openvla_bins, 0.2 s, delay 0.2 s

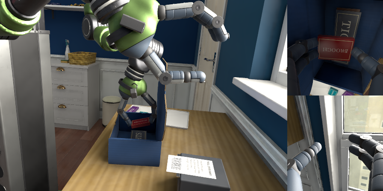R 95 -62 324, 93 36 9, 37 -90 -25, 50, tips 0 -34 146, 12 32 147, -12 32 147. L -11 82 710, 21 94 27, -98 19 7, 58, tips 0 38 145, 12 -37 146, -12 -37 146. Base. Camera 378, 6 -96 -27

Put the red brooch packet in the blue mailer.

128 128 128 128 128 128 101 128 128 128 128 128 128 128 128 128 126 142 132 128 127 130 87 128 129 128 128 127 128 128 128 128 128 128 128
